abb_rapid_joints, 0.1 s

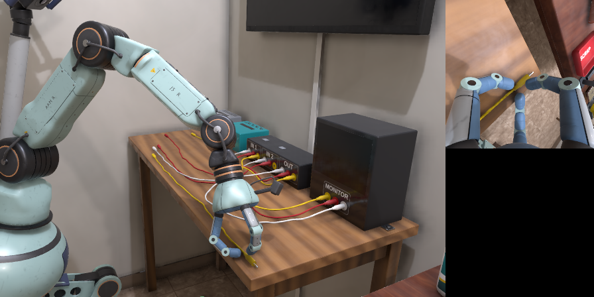R joints 48 24 93 -24 33 123, 367 -513 10, -1 -54 -84, -87 -41 27, 22, tips 0 -19 132, 16 10 132, -16 10 132. Torso joints 24. Base. Camera 45 -1046 436, 42 85 -31, 90 -44 1
MoveAbsJ [47.7,23.6,93.0,-23.6,32.7,123.4], vmax, fine, tool0;
g_MoveTo 22.3;
Set_thumb [0.0,-19.3,132.3];
Set_index [16.4,9.6,132.3];
Set_middle [-16.5,9.9,132.4];
Set_torso [24.2];
Set_base [0.0,0.0,0.0];

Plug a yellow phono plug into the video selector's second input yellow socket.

MoveAbsJ [47.6,24.0,93.3,-24.1,32.1,124.0], vmax, fine, tool0;
g_MoveTo 22.5;
Set_thumb [0.0,-19.2,132.3];
Set_index [17.3,9.9,132.4];
Set_middle [-16.2,9.9,132.2];
Set_base [0.3,0.0,0.0];
